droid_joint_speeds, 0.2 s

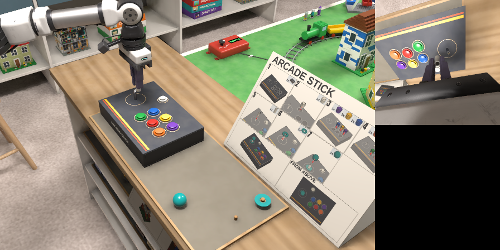R joints -55 97 84 91 82 95 152, 780 89 145, 0 -1 -100, 14 99 -1, 13. Torso joints 581. Camera 252 -716 773, 51 57 -64, 74 -67 0

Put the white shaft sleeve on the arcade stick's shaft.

[-0.10, -0.04, 0.04, -0.13, 0.05, -0.02, 0.24, 1.00, 0.000]
